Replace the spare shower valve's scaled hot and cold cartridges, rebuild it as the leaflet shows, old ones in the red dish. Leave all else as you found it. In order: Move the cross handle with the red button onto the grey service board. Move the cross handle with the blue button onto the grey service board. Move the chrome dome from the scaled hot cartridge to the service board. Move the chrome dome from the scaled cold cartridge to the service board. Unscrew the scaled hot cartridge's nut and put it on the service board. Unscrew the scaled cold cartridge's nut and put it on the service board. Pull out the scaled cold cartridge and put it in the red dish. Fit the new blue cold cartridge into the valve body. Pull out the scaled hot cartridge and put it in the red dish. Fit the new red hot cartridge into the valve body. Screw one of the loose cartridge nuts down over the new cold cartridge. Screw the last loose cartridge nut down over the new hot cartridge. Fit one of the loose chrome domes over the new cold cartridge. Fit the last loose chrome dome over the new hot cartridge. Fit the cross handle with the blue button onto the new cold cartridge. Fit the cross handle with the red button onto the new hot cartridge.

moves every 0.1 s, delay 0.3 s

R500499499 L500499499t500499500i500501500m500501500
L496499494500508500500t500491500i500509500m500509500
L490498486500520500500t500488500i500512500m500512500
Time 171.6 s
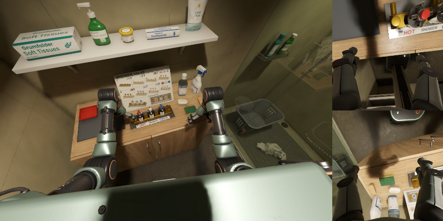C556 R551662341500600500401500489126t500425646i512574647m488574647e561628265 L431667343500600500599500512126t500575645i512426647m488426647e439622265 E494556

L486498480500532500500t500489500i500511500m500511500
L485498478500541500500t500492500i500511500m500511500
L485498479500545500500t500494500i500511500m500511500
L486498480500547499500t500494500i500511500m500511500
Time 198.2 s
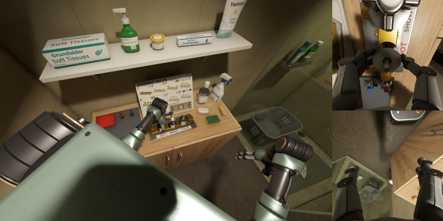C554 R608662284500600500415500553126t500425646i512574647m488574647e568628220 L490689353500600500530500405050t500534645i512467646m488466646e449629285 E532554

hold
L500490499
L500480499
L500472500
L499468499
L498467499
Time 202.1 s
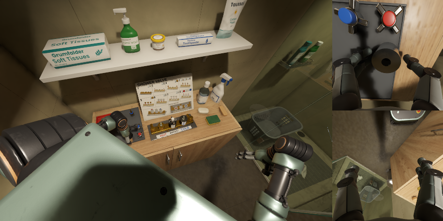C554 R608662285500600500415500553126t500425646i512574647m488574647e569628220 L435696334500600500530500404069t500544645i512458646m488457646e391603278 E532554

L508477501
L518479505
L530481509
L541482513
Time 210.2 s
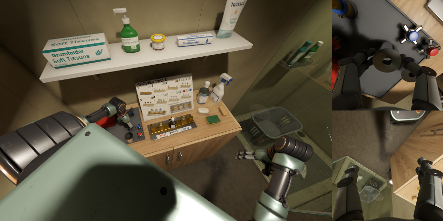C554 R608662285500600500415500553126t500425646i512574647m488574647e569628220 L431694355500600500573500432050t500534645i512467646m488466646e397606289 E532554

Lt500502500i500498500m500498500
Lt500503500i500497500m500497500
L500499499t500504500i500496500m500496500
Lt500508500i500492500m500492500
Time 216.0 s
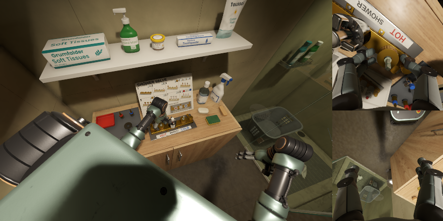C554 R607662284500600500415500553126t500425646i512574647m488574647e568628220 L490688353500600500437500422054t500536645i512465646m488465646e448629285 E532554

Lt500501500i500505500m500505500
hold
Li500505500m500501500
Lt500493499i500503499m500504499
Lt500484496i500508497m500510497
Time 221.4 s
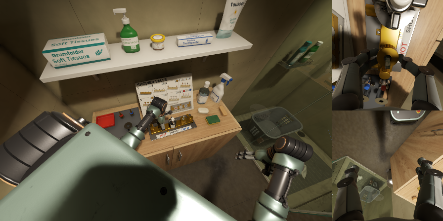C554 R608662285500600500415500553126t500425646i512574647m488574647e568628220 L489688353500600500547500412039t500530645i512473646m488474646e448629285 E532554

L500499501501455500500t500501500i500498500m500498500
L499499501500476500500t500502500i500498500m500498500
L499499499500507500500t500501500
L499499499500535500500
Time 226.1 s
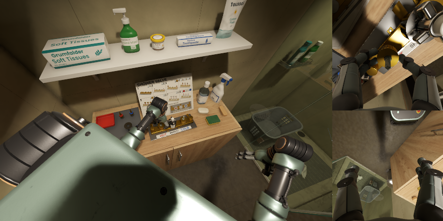C554 R607662284500600500415500553126t500425646i512574647m488574647e568628220 L489688353500600500578500437043t500532645i512471646m488472646e448629285 E532554

L500499499500558500500
L500499499500557500500
L500499499500558500500
L500499499500546500500t500500501m500500501
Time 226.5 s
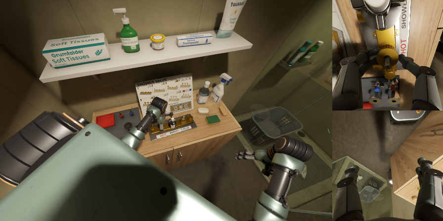C554 R608662284500600500415500553126t500425646i512574647m488574647e568628220 L489688353500600500505500400043t500532645i512471646m488471646e448629285 E532554

L499499499500521500500t500492499i500506499m500506499
Lt500484496i500513497m500512497
Lt500479493i500516495m500517495
L500499499500487500500t500481494i500515496
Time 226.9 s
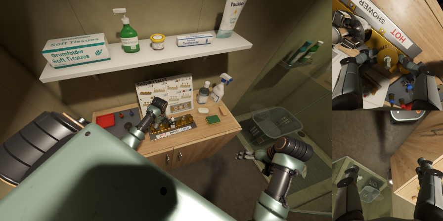C554 R608662284500600500415500553126t500425646i512574647m488574647e568628220 L489688353500600500438500422043t500531645i512471646m488471646e448629285 E532554

L500499499500465500500t500480494i500517496m500517496
L500499499500449500500
L499499499500443500500
L499499499500443500500
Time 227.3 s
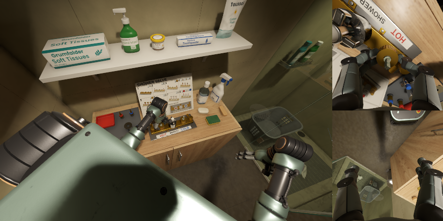C554 R607662284500600500415500553126t500425646i512574647m488574647e568628220 L489688353500600500448500414038t500529645i512473646m488473646e448629285 E532554

L499499499500443500500
L499499499500442500500
L499499499500443500500
L499499499500443500500t500485496i500511497m500512497
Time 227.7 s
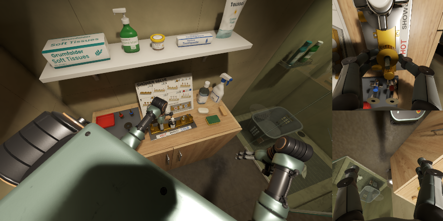C554 R607662284500600500415500553126t500425646i512574647m488574647e568628220 L489688353500600500529500404038t500529645i512474646m488473646e448629285 E532554

L499499499500443500500t500496499i500503499m500503499
L499499499500446500500t500501500i500499500m500499500
L499499499500466500500t500502500i500498500m500498500
L500499499500491500500i500498500m500498500
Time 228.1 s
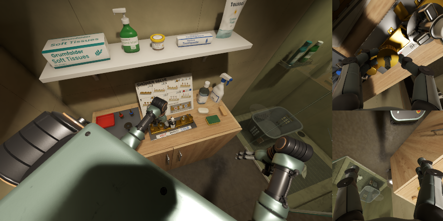C554 R607662284500600500415500553126t500425646i512574647m488574647e568628220 L489688353500600500591500459039t500529645i512474646m488473646e448629285 E532554

L500499499500522500500
L500499499500545500500
L500499499500555500500
L499499499500558500500
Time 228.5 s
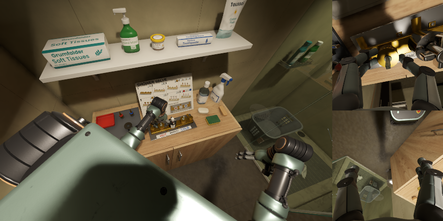C554 R607662284500600500415500553126t500425646i512574647m488574647e568628220 L489688353500600500599500484044t500532645i512471646m488471646e448629285 E532554

L499499499500557499500t500499500
L499499499500556499500
L500499499501557500500
L500499499501559500500t500499500
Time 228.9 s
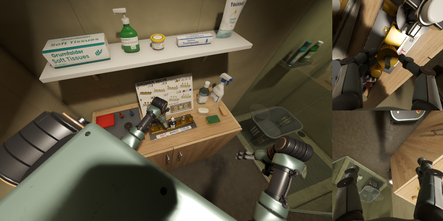C554 R607662284500600500415500553126t500425646i512574647m488574647e568628220 L489688353500600500563500422044t500532645i512471646m488470646e448629285 E532554

L500499499500557500500
L499499499500557500500
L500499499500544500500t500500501i500505500
L500499499500522500500t500497500i500503500m500503500
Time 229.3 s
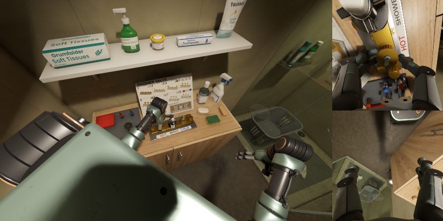C554 R608662284500600500415500553126t500425646i512574647m488574647e568628220 L489688353500600500483500401044t500531645i512470646m488470646e448629285 E532554

Lt500488497i500508498m500509498
L499499499t500480493i500514496m500515496
L499499499500487500500t500479493i500515496m500516496
L499499500500465500500t500479494i500517496m500518496
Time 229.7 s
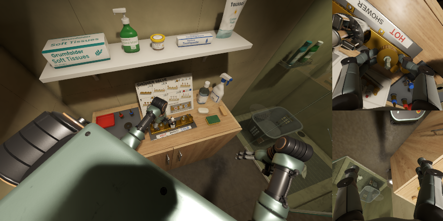C554 R608662284500600500415500553126t500425646i512574647m488574647e568628220 L489688353500600500437500422042t500531646i512472646m488471646e448629285 E532554

L499499500500449500500t500479494
L499498499500444500500i500516496
L499499499500442500500t500479493
L499499499500443500500
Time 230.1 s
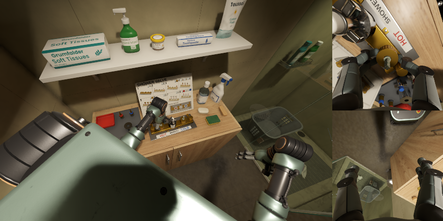C554 R607662284500600500415500553126t500425646i512574647m488574647e568628220 L489688353500600500476500403039t500529645i512474646m488472646e448629285 E532554

L499499499500443500500
L499499499500442500500
L499499499499443500500t500485496i500511497m500512497
L499499499499442500500t500496499i500503499m500504499
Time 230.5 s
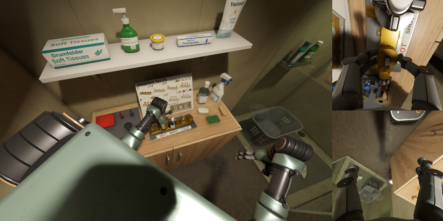C554 R607662284500600500415500553126t500425646i512574647m488574647e568628219 L489688353500600500549500413038t500529645i512474646m488472646e448629285 E532554

L499499499500447500500t500501500i500499500m500499500
L499499498500466500500t500502500i500498500m500498500
L499499498500490500500i500498500m500498500
L499499499500521500500
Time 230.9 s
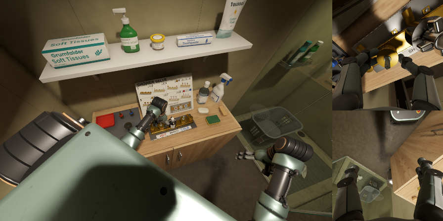C554 R607662284500600500415500553126t500425646i512574647m488574647e568628219 L489687353500600500597500477040t500530645i512473646m488472646e448629285 E532554

L500499500500545500500i500499500
L500499500500556500500
L500499499500558499500
L499499499500558499500
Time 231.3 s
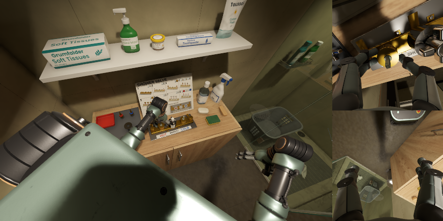C554 R607662284500600500415500553126t500425646i512574647m488574647e568628220 L489687353500600500597500476045t500532645i512471646m488470647e448629285 E532554

L499499499501557500500
L500499499501558500500
L500499499500558500500
L500499499500558500500
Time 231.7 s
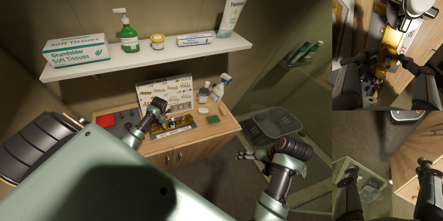C554 R608662284500600500415500553126t500425646i512574647m488574647e568628220 L489688353500600500546500411045t500532645i512470646m488470647e448629285 E532554

L499499499500557500500
L499499499500544500500t500495500i500505500m500505500
L499499499500522500500
Lt500498500i500501500m500500501
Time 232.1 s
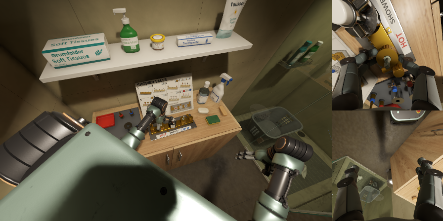C554 R607662284500600500415500553126t500425646i512574647m488574647e568628220 L489687353500600500463500407045t500532645i512470646m488470647e448629285 E532554

Lt500493498i500505499m500506499
Lt500484495i500511497m500512496
Lt500478492i500517495m500518494
L500499500500487500500t500479493m500517495
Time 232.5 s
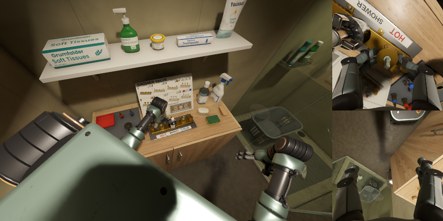C554 R608662284500600500415500553126t500425646i512574647m488574647e568628220 L489687353500600500437500422041t500529645i512472647m488471647e448629285 E532554

L500499500500465500500t500478493i500517495m500518495
L500498499500449500500
L500498500500443500500i500516496
L499499500500442500500
L499499500500442500500
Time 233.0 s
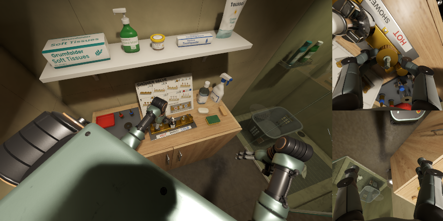C554 R607662284500600500415500553126t500425646i512574647m488574647e568628220 L489688353500600500466500406039t500528645i512473646m488472646e448629285 E532554

L499499499500443500500
L499499499500444500500
L499499499500442500500t500485495i500511497m500512497
L499499499500441500500t500495499i500503499m500504499
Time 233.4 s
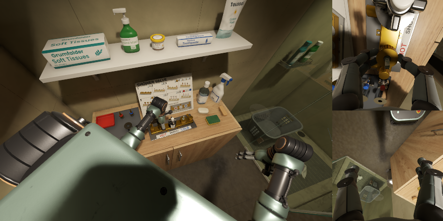C554 R607662284500600500415500553126t500425646i512574647m488574647e568628220 L489688353500600500548500412039t500528645i512473646m488472646e448629285 E532554

L499499499500446500500t500501500i500499500m500499500
L499499499500466500500t500502500i500498500m500498500
L499499499500488500500i500498500m500498500
hold
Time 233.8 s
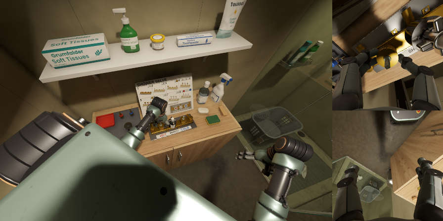C554 R607662284500600500415500553126t500425646i512574647m488574647e568628220 L489687353500600500598500479040t500530645i512472646m488472646e448629285 E532554

hold
L500499499500524500500
L500499499500548500500
L499499499500556500500
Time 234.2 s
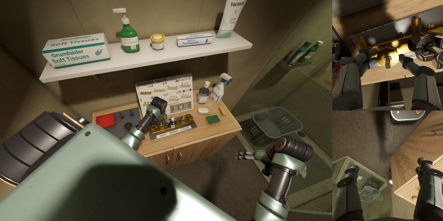C554 R607662284500600500415500553126t500425646i512574647m488574647e568628220 L489687353500600500600500498045t500532645i512470646m488470646e448629285 E532554

L499499499500557500500
L499499499501558500500
L500499499501558500500
L500499499500557500500
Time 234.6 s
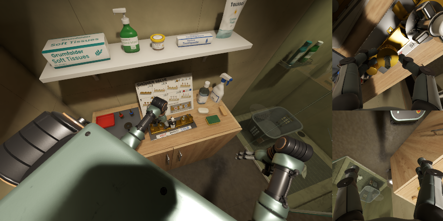C554 R607662284500600500415500553126t500425646i512574647m488574647e568628220 L489687353500600500578500438045t500532645i512470646m488469646e448629285 E532554

L500499499500558500500
L499499499500557500500
L499499499500558500500
L499499500500544500500t500496500i500504500m500505500
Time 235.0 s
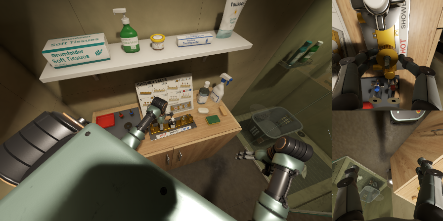C554 R608662284500600500415500553126t500425646i512574647m488574647e568628220 L489687353500600500505500400045t500532645i512470646m488469646e448629285 E532554

L500499500500522500500
L500499499t500501500i500504500m500501500
L500499499500501500500t500495499i500502499m500502499
Lt500486497i500508498m500509498
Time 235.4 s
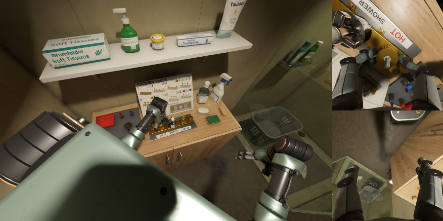C554 R608662284500600500415500553126t500425646i512574647m488574647e568628220 L489687353500600500438500421042t500531645i512471646m488471646e448629285 E532554

Lt500478493i500514496m500515496
L499499499500487500500t500478493i500515496m500516496
L500499499500464500500t500478493i500516496m500517496
L500499500500448500500
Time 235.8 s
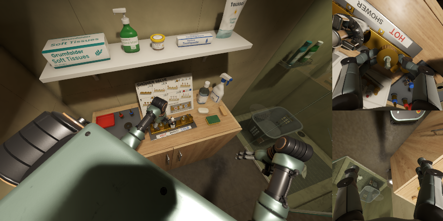C554 R608662284500600500415500553126t500425646i512574647m488574647e568628220 L489687353500600500437500423040t500529645i512472646m488472646e448629285 E532554

L499499500500444500500
L499499500500443500500
L499499499500443500500
L499499499500442500500
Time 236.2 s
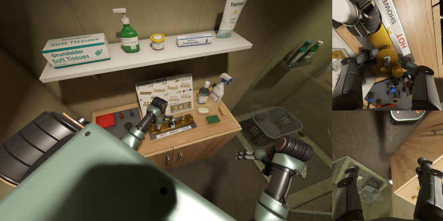C554 R607662284500600500415500553126t500425646i512574647m488574647e568628220 L489687353500600500498500400039t500529645i512473646m488472646e448629285 E532554

L499499499500443500500
L499499499500442500500t500484495i500511497m500512497
L499499499500442500500t500495499i500503499m500504499
L499499499500448500500t500501500i500499500m500499500
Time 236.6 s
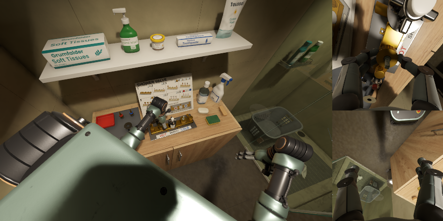C554 R607662284500600500415500553126t500425646i512574647m488574647e568628220 L489687353500600500573500432039t500529645i512473646m488472646e448629285 E532554

L499499499500467500500t500502500i500498500m500498500
L499499499500491500500m500498500
L499499499500521500500i500499500
L499499499500545500500
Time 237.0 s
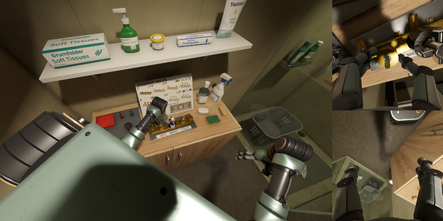C554 R607662284500600500415500553126t500425646i512574647m488574647e568628220 L489687353500600500600500496043t500531645i512471646m488470646e448629285 E532554

L499499499500555500500
L500499499500558500500
L500499499500557500500
L500499499500556500500
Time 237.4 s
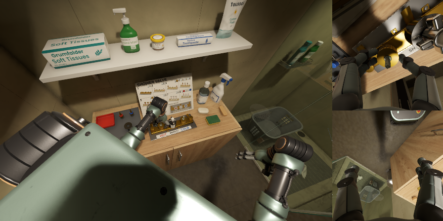C554 R607662284500600500415500553126t500425646i512574647m488574647e568628220 L489687353500600500589500455045t500532645i512471646m488469646e448629285 E532554

L499499499500557500500
L499499499500557499500
L499499499500558499500
L500499499500558500500
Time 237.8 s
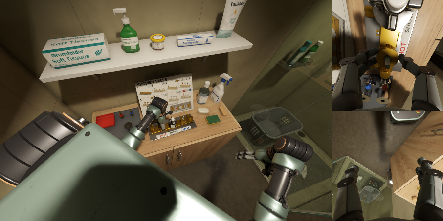C554 R608662284500600500415500553126t500425646i512574647m488574647e568628220 L489687353500600500526500403045t500532645i512470646m488469646e448629285 E532554

L500499499500545500500t500495500m500505500
L500499499500522500500i500499500
Lt500501500m500501500
Lt500493498i500505499m500505499
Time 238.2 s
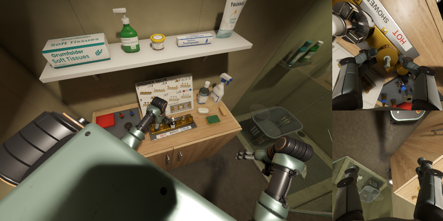C554 R608662284500600500415500553126t500425646i512574647m488574647e568628220 L489687353500600500446500416045t500531645i512470646m488469646e448629285 E532554

Lt500484496i500512498m500512497
Lt500478493i500517496m500517495
L500499500500487500500i500515497
L500499500500465500500t500478492i500516496m500518495
L500499500501449500500
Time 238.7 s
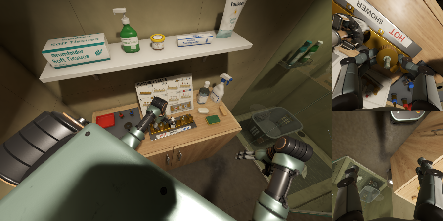C554 R608662284500600500415500553126t500425646i512574647m488574647e568628220 L489687353500600500437500422040t500529645i512472646m488471646e448629285 E532554

L499499500501444500500i500515496
L499499500500442500500
L499499500500443500500
L499499500500443500500
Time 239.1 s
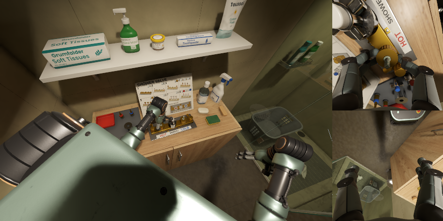C554 R608662285500600500415500553126t500425646i512574647m488574647e568628220 L489687353500600500476500403039t500529645i512473646m488472646e448629285 E532554

L499499499500443500500
L498499499500444500500t500484495i500511497m500512497
L498499499500443500500t500495499i500503499m500504499
L498499499500446500500t500501500i500499500m500499500
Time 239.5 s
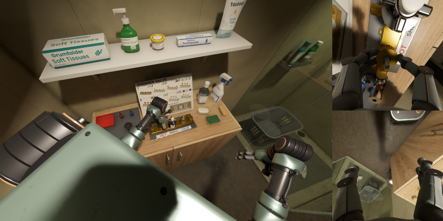C554 R607662284500600500415500553126t500425646i512574647m488574647e568628220 L489687353500600500558500419039t500528645i512473646m488472646e448629285 E532554

L499499498500465500500t500502500i500498500m500498500
L499499498500490500500m500498500
L499499499500521500500
L499499500500545500500
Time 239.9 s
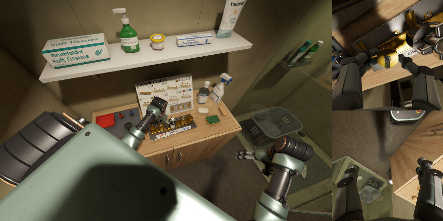C554 R607662284500600500415500553126t500425646i512574647m488574647e568628219 L489687353500600500599500486041t500530645i512472646m488471646e448629285 E532554

L500499499500556500500
L500499499500557500500t500498500
L500499499500558500500
L499499499500558500500
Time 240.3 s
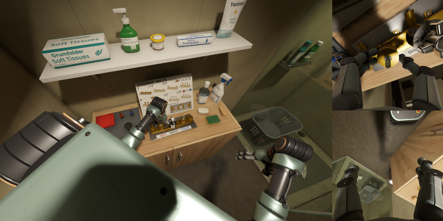C554 R607662284500600500415500553126t500425646i512574647m488574647e568628220 L489687353500600500594500465045t500532645i512471646m488470646e448629285 E532554

L500499499500557500500
L499499499500558500500
L500499499500558500500t500499499
L499499499500557500500
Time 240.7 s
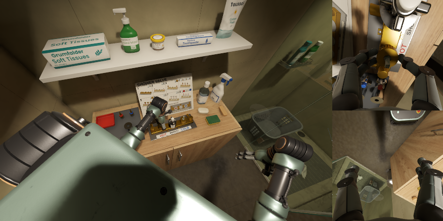C554 R607662284500600500415500553126t500425646i512574647m488574647e568628220 L489687353500600500526500403044t500531645i512470646m488470646e448629285 E532554

L500499500500545500500t500500501i500499500m500504500
L499499500500521500500t500501501i500499501
L500499499m500504500
Lt500495499i500502500m500502500
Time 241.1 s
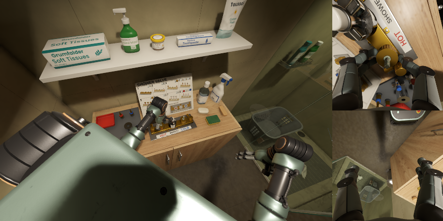C554 R608662284500600500415500553126t500425646i512574647m488574647e568628220 L489687353500600500453500412044t500531645i512470646m488470646e448629285 E532554

L500499499500500500500t500486496i500509498m500508498
Lt500479493i500515496m500514496
L500499499500488499500t500478493i500515496m500516495
L500499499500467499500t500478493i500516496m500517495
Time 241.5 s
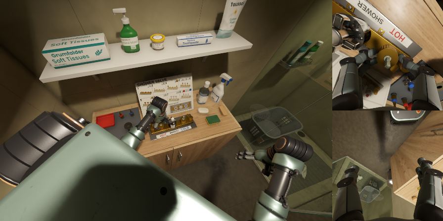C554 R608662284500600500415500553126t500425646i512574647m488574647e568628220 L489687353500600500437499422043t500531646i512470646m488472647e448629285 E532554

L500499500500452500500i500515496
L500498500500448501500
L499498500500447500500
L499499500500447500500
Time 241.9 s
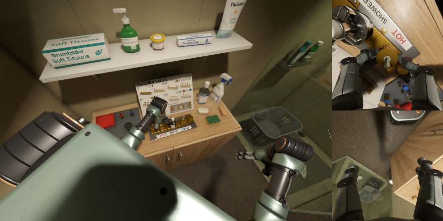C554 R608662284500600500415500553126t500425646i512574647m488574647e568628220 L489687353500600500465500406039t500529645i512473646m488472646e448629285 E532554

L499499499500445500500
L499498499500446500500
L499498499500446500500
L499497499500446500500
